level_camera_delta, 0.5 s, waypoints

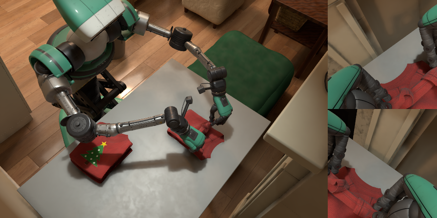R 185 1092 581, 6 97 23, 87 7 -49, 0, tips 17 36 125, 22 51 126, 4 50 125, -13 47 122, -27 49 109. L 273 1092 678, -21 97 -10, -62 -6 78, 0, tips 16 -37 125, 22 -51 126, 4 -50 125, -13 -47 122, -28 -49 109. Base. Camera 1952, 4 83 56, 100 -5 0

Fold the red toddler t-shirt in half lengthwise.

R508514494502499502500t504539480i496478489m500490495r500500500l500500500 L508514494502500502500t504462480i496523489m501510494r500500500l501500500
